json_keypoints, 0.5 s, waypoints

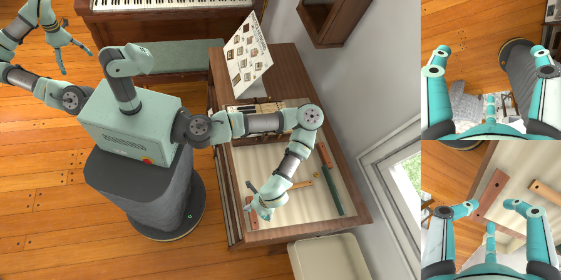R -71 -507 86, 0 0 -100, 40 -92 0, 52, tips 0 -34 147, 29 17 147, -29 17 146. L 289 453 301, 0 0 -100, 64 -77 0, 142, tips 0 82 147, 71 -41 147, -71 -41 147. Base. Camera -339 -325 1082, 47 8 -88, 27 -96 5
{"right": {"points": [-71.5, -507.3, 206.3, -85.4, -474.1, 86.4, -56.9, -539.6, 86.2], "thumb": [0.0, -33.6, 146.8], "index": [29.3, 16.9, 146.8], "middle": [-29.4, 16.9, 146.4]}, "left": {"points": [288.9, 453.5, 420.8, 340.8, 391.1, 300.8, 236.4, 515.2, 300.7], "thumb": [0.0, 82.0, 146.6], "index": [71.1, -41.0, 146.5], "middle": [-71.1, -41.0, 146.5]}, "base": [0.0, 0.0, 0.000]}

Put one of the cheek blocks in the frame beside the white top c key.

{"right": {"points": [-75.3, -506.5, 160.3, -89.5, -472.9, 40.5, -61.4, -539.1, 40.2], "thumb": [0.0, -33.8, 147.0], "index": [29.0, 16.6, 146.8], "middle": [-29.5, 16.9, 146.3]}, "left": {"points": [289.4, 453.7, 420.4, 341.2, 391.4, 300.4, 236.8, 515.4, 300.4]}}
